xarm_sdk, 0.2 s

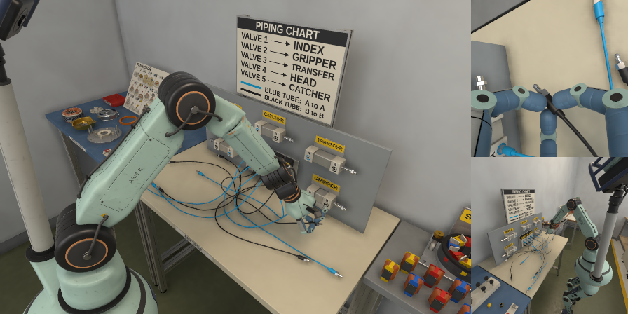R 547 -272 92, 42 -37 -83, -59 58 -56, 10, tips 0 -12 131, 13 5 132, -11 5 132. Base. Camera -125 -561 799, 61 58 -55, 69 -72 0
arm.set_servo_cartesian([546.8, -271.6, 91.9, -145.8, 1.3, -133.5])
arm.set_gripper_position(58)
arm.move_thumb(0.0, -12.3, 131.2)
arm.move_index(12.7, 5.1, 132.1)
arm.move_middle(-11.4, 5.1, 132.3)
base.move(0.0, 0.0, 0.0)

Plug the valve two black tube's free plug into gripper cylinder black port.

arm.set_servo_cartesian([558.0, -262.0, 95.8, -144.7, 1.7, -123.9])
arm.set_gripper_position(0)
arm.move_thumb(0.0, -12.8, 131.9)
arm.move_index(5.7, 4.1, 127.1)
arm.move_middle(-5.5, 4.1, 128.4)
base.move(0.2, 0.0, 0.0)
